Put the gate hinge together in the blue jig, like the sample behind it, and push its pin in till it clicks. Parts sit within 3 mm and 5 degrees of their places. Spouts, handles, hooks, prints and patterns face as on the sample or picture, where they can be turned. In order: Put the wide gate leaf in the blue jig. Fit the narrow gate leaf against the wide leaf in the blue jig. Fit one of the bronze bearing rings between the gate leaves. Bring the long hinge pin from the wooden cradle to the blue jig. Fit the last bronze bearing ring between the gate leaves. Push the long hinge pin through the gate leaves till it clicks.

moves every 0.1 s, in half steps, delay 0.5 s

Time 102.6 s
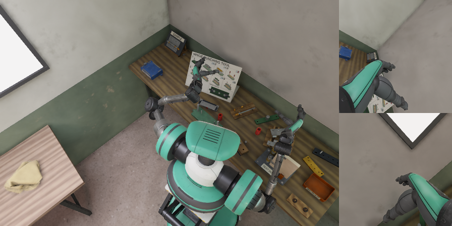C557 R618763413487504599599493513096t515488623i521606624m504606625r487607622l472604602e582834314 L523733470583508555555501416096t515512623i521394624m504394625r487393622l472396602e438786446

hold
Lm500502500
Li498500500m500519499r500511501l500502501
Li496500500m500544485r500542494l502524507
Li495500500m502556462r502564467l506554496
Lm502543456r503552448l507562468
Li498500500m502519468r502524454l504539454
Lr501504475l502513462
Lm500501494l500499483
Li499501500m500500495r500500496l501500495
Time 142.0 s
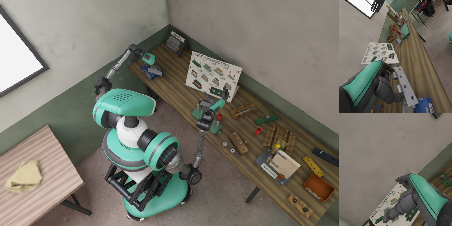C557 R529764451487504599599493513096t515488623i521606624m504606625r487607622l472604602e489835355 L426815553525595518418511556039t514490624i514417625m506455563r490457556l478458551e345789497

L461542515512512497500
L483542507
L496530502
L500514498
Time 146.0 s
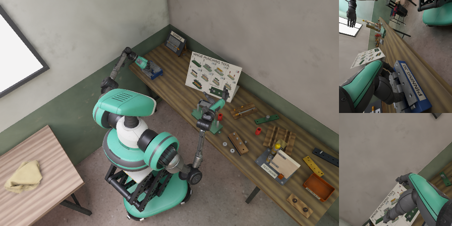C557 R529764451487504599599493513096t515488623i521606624m504606625r487607622l472604602e489835355 L413838572539586532436501577039t514490624i514417625m506455563r490457556l478458551e357793500

Ri495500500m501444473r501448487l503463506
Ri495500500m502448456r502437457l507439486
Rm501471460r502456447l506445457
Rm501491478r502484459l505472452
Rm501498493r501498486l501496471
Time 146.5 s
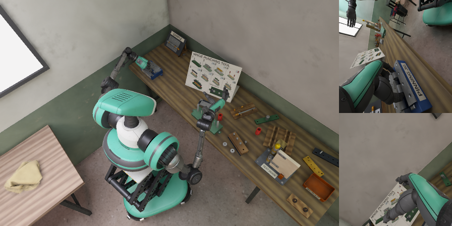C557 R529764451487504599599493513096t515488623i521606624m504602625r487606622l472604602e489835355 L413838572539586532436501577039t514490624i514417625m506455563r490457556l478458551e358793500

Rm501499494r500500498l500501491
Rm500500495r500500498l500500498
R500500500t500504501i500490502r500501496l500500498 Lt502482498i503518498
R502504502498500500500t500510502i500485502 L500500500t500497500i500503500
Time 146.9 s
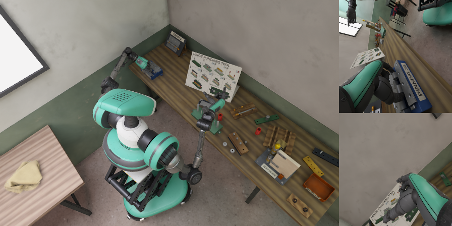C557 R529764451487504599599493513072t515488623i515605624m506545582r489540577l480539578e489835355 L413838572540586532436501577039t514490624i514417625m506455563r490457556l478458551e358793500

R506508503496498500500t500511501i500484501 L500498500t500501500i500499500
R510510505494498497500t500513500i500488500 Lt499501500i499499500
R514514505492498497500t500510500i500489500 Lt500502500i500499500
R515522507488498497500t500511500i500488500 Lt499502500i500498500
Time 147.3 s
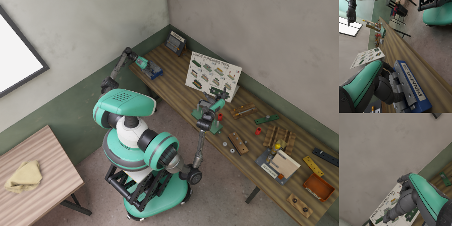C557 R529764451487504599599493513072t515488623i515605624m506544575r490540568l479539561e489835355 L413838572540586532436501577039t514490624i514417625m506455563r490457556l478458551e358793500

R521528510486496497500t500512500i500488500 L498494496t499507500i500493500m500501503r500502502l500501502
R525532512484496495500t500511500i500488500 L489488491t500511500i501488500m500501506r500501504l500501503
R527534512484496495500t500510500i500495500 L476484482t500511500i501488500r500502507l501502506e455496488
R525534512482496494500t500509500i500495500 L457482468500502498500t501505500i501497500m500500506l500501504e428492476
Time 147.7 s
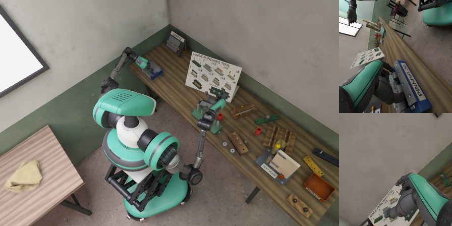C557 R530766452486508599599493514048t515502624i515586625m506544574r490540566l479539559e490834353 L413838572539586532436501577042t514492624i514415625m506455563r490457556l478458551e357793500

R525534512482496494500t500502500 L451490460t500499500i500502500m500500506r500500504l500500503
R527534512482496494500t500508498i501487497m500500499r500500499l500500499 L463510469t500497500i500504500r500500502l500500502
R529536515482496494500t500502500i500499500m501500500r500500501l500500501 L481522484500500500500r500500502
R529538515482496496500t500506499i500495499m501500500r499500500l501500500 L502516500m500500501
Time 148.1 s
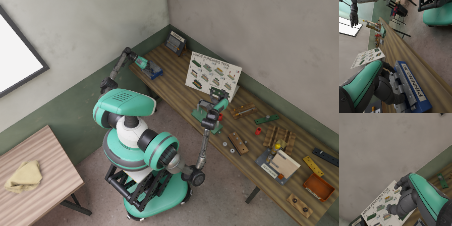C557 R535773454484518597598492518028t515515625i515572626m506544574r490540566l479539559e494831351 L412836571540586532436501577054t514500624i514406625m506456567r490458559l478459553e353793498

R527536514482496496500t501515497i501489497m500500498r500500498l500500498 L513504511r500500502l501500501
R527534514482494494500t500501500i500503500m499500500r500500499l501500500 L519500516r500501501
R527536514482494494500i499507501r500500501l500500501 L519500516
R527536512482496494500m500500502r500500501 L517500514l500501501
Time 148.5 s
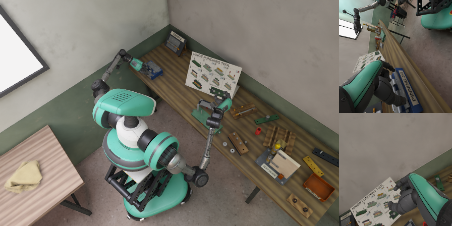C557 R540781457482531593597490522017t515522624i516564624m506543574r490540566l479539559e499828349 L403836564540586532437501577055t515501624i515406625m506456573r490459564l478460557e341792494

R527536512482496494500 L515498511
R527536514482496494500 L509496507
R527536514482496494500 L502486502
R527534514482496494500 L496468498
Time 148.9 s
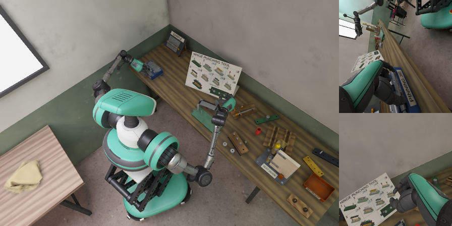C557 R546789460480544588596490527007t516530623i516561624m506543573r490540565l479539559e504824349 L406837567540586532437501577054t515500624i515407625m506456574r490460566l479460559e346793496

R527534514482496494500 L499450488498498500500
R527536514482496494500 L511434471496494498500
R527536512484496495500 L526430452492486497500
R527534512484496495500 L546436436490480497500
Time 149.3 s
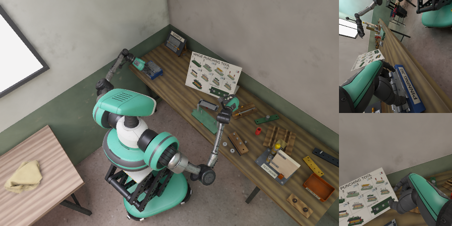C557 R552797463479555581594490531017t515525624i515569625m506543575r490540566l479539560e508820350 L408837569540586532437501577054t515501624i515407625m506456574r490460566l479461559e349793497

R527534512482496494500 L559446423486478495500e444476475
R527534510482496496500 L564452417485476493500e450466479
R527534508482496496500 L564452417485474493500e458466480
R527534508482496494500 L566450417485474493500e469468485
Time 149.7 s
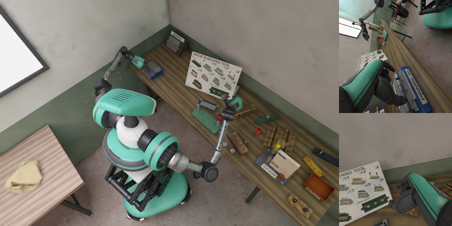C557 R557805466479566572593491536017t515525624i515569625m506543575r490540566l479539560e512817354 L410826565540586532434503575054t515501624i515407625m506456574r490460566l478461559e342790495

R528532506482496494500 L565450419485476493500
R528532504482496494500 L563452419485476493500
R530532505482496494500 L563452421486474495500
R530532503482496494500 L563450419486474495500
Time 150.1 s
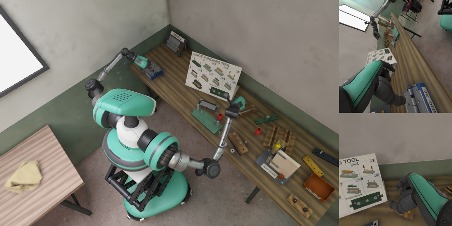C557 R563813468478575562591493540017t515525624i515569625m506543575r490540566l479539560e515814358 L421815548537588530422511562054t515501624i515407625m506456574r490460566l478461559e331784490

R530530503482496494500 L563450419485476493500
R530530501484496495500 L563452419485476493500
R530530501484496495500 L563452421484474495500
R528528500484496495500 L565450419484474495500
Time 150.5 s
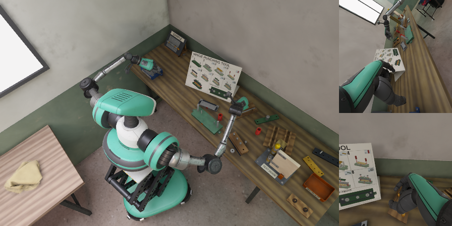C557 R569821469479583551590495544017t515525624i515569625m506543575r490540566l479539560e517811363 L435805531535590527413520545054t515501624i515407625m506456574r490460566l478461559e328779489

R524522500486498495500 L563452421485474493500
R518518500488498495500 L557456427486476495500
R514514499490498497500 L548462438488480495500
R510508499 L534472457492486495500
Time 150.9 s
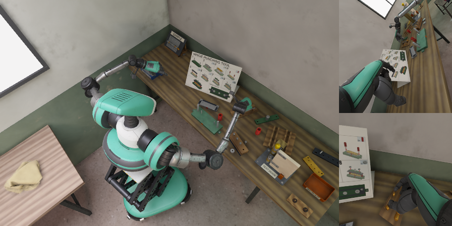C557 R576828469481590540588498548017t515525624i515569625m506543575r490540566l479539560e518808368 L448794513533591524407527527054t515501624i515407625m506456574r490460566l478461559e334782493

R506506499498500498500 L518484474496492498500
L507492489
L502498496498500500500
R500498500500500500500
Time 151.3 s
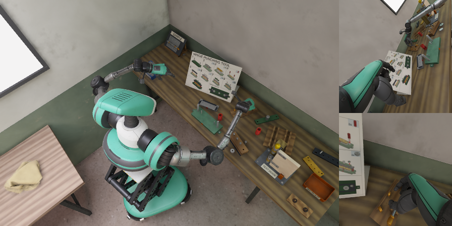C557 R580832468483594530587500550017t515525624i515569625m506543575r490540566l479539560e519806373 L460785497533592521405532507054t515501624i515407625m506456574r490460566l478461559e349787499

hold
hold
L498500500
hold
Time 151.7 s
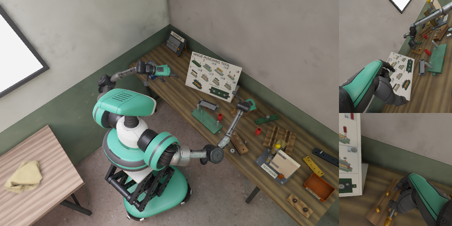C557 R582834468484594529587500550017t515525624i515569625m506543575r490540566l479539560e519806373 L464782492533592520406533501054t515501624i515407625m506456574r490460566l478461559e354788500

R500500504500498500500
R499502510500492500500
R502510518500486500500
R504516526500480500500
R502526524500482500500
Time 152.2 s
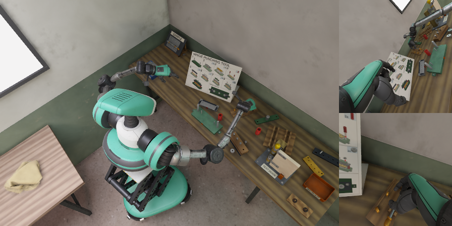C557 R582833468484594528587500550017t515525624i515569625m506543575r490540566l479539560e519805373 L464782492533592519406533501054t515501624i515407625m506456574r490460566l478461559e354788500

R501534516500490500500
R499536506500496500500
R500532500
R500526498
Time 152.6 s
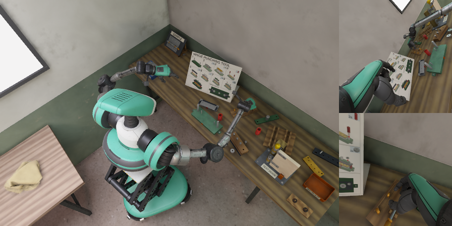C557 R582835471481594527583500556017t515525624i515569625m506543575r490540566l479539560e519804378 L464782492533592519406533501054t515501624i515407625m506456574r490460566l478461559e354788500

R500516500
R500518500
Rt499499500
Rt499505499i500495499m500500499l500500499
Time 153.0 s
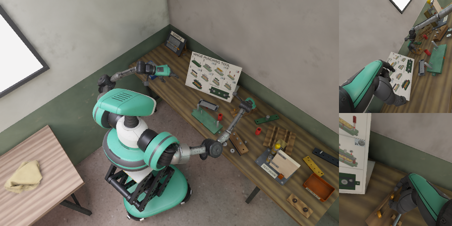C557 R582842474479594525578501562017t515525624i515569625m506543575r490540566l479539560e518804381 L464782492533592519406533501054t515501624i515407625m506456574r490460566l478461559e354788500

R498516500t499511498i501490498m500500497r500500497l500500497
Rt500517496i502484496l501500497
Rt500517496i502487496m500500497r500500497l501501497
Rt498495502i499509502m500500502r500500502l500500502
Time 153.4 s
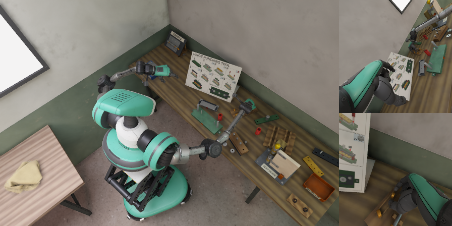C557 R582843474479594526578500562017t516524624i515569625m506543575r490540566l479539560e518804382 L463782492533592519406534501054t515501624i515407625m506456574r490460566l478461559e354788500

Rt497492502i499512503r500500502l500500502
Rt496491502i498514503l500499502
Rt495492502i498515503r500500501l500500501
Rt495492501i498516503
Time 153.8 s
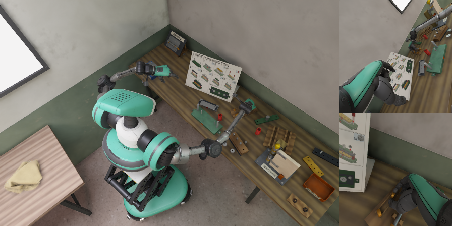C557 R582844474479594525578500562005t517531622i516559623m507543572r490540563l479539557e518804381 L464782492533592519406533501054t515501624i515407625m506456574r490460566l478461559e354788500

R500512498t497503500i499503502
R500508498t498506500i500500502
R502504500i500499501
R502502502498498500500t499506500i500496500
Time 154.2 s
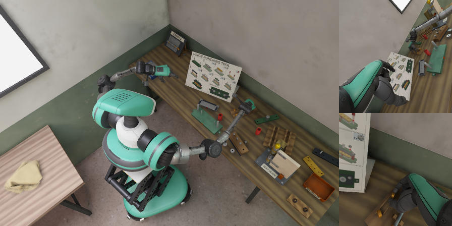C557 R582843474480594526578500562010t517528624i516562624m507543574r490540565l479539559e518804381 L464782492533592519406533501054t515501624i515407625m506456574r490460566l478461559e354788500

R500500502t499505500i500495500
Rt500503499i500498500
Rt501507497i501494498m500500498r500501498l501500498
Rt501508497m500500497r500500497
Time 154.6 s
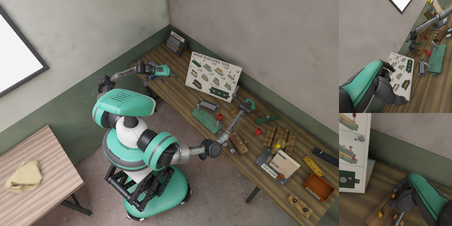C557 R582843474480594526578499562009t516530625i516563625m507543574r490540566l478539559e518804381 L464782492533592519406533501054t515501624i515407625m506456574r490460566l479461559e354788500

Rt501509498i501491498l501500497
Rt501507499i501493499m500500497r500500497
Rt500505499i500495499m500500497r500500497l500500498
Ri501494498m500500497r500501498l500501498
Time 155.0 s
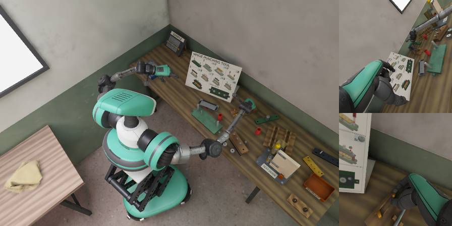C557 R582843474480595526578500563006t515532625i515562626m507543574r490540566l478539559e518804382 L464782492533592519406533501054t515501624i515407625m506456574r490460566l478461559e354788500

R500496500i501495498
R500484500
R500466500
R498448500
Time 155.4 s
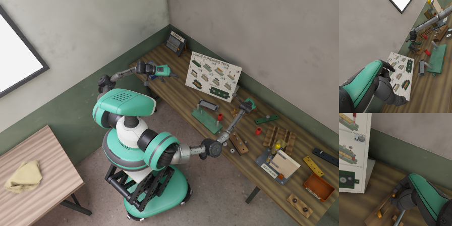C557 R582843474480595525578500563005t515532625i515561626m507544570r490540562l479539556e518804382 L464782492533592519406533501054t515501624i515407625m506456574r490460566l478461559e354788500

R483436507500504500500
R454432518500514500500
R427436530500522500500
R413440534498526502500e496510500
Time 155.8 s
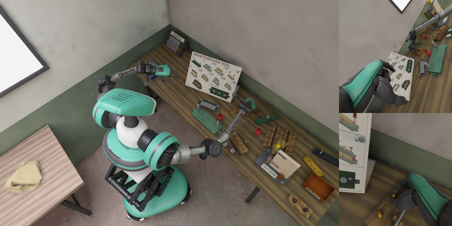C557 R582841475480595525578500563005t515532625i516561625m507544568r490541561l479540555e518803381 L464782492533592519406533501054t515501624i515407625m506456574r490460566l479461559e354788500

R409442534498526502500t501507499i500494499 Le498496502
R410442536500526502500t502508498i501493498r500501499
R410442536500528502500m500500499l500500499
R410444536498528502500t501508498i501491498m500501498r499501498
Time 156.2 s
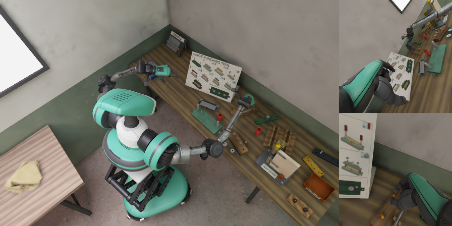C557 R576828477482595527582499557005t515532625i516561625m507544568r490541561l479540555e519804380 L464782492533592519406533501054t515501624i515407625m506456574r490460566l478461559e354788500

R413444534498526500500l500501498
R419450533498524500500m500501498r500501498
R435458526500520500500
R454472518500512502500
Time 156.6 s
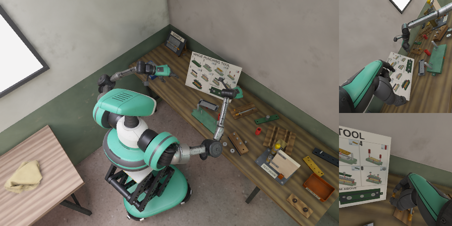C557 R558815484487594530592500540005t515533625i515561626m507544568r490541560l479540555e517804385 L464782492533592519406533501054t515501624i515407625m506456574r490460566l478461559e354787501

R475484510500506502500
R490492505
hold
R500500500498500500500
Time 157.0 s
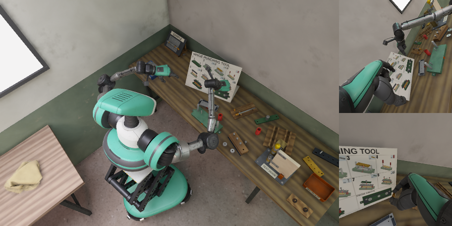C557 R540804491494595532598499521005t516533625i515561626m507545566r490542558l478541553e513802396 L464782492533592519406533501054t515501624i515407625m506456574r490460566l478461559e354787501

hold
R500500498500500500500
hold
hold
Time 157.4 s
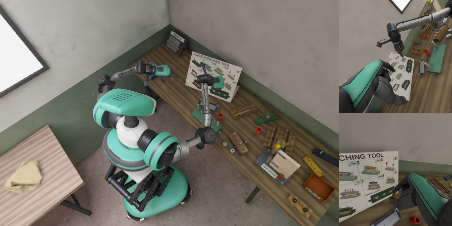C557 R536801493495594532599500517005t516533625i515561626m507545565r490542558l478541552e511800399 L464782492533592519406533501054t515501624i515407625m506456574r490460566l479461559e354787501

B500500502
B501501510
B502503523
B504505536
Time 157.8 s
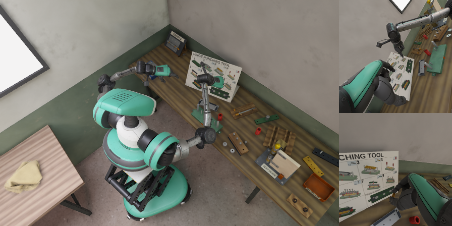C557 R536801493495595532599500517005t516533625i515561626m507545565r490542558l478541552e511800399 L464782492533592519406533501054t515501624i515407625m506456574r490460566l478461559e354787501

B505507547
B505508557
B506509565
B507509572
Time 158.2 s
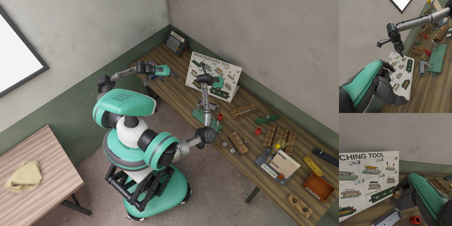C557 R534801496494595532598500519005t516533625i515561626m507545565r490542558l478541552e511800403 L462782494532592520406533499054t515501624i515407625m506456574r490460566l478461559e350787500

B507510576
B507510579
R498498500 B507511579
B507510577
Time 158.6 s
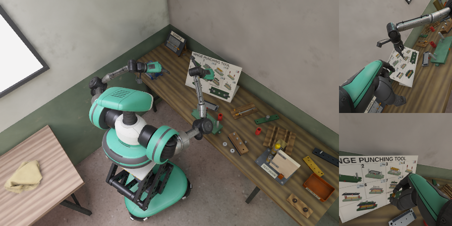C557 R515802517489595530594500533005t516533625i515561626m507545565r490542558l478541552e505801423 L444782505529592524407533486054t515501624i515407625m506456574r490460566l478461559e331787493

B506510572
B506509566
B506508558
B505506548
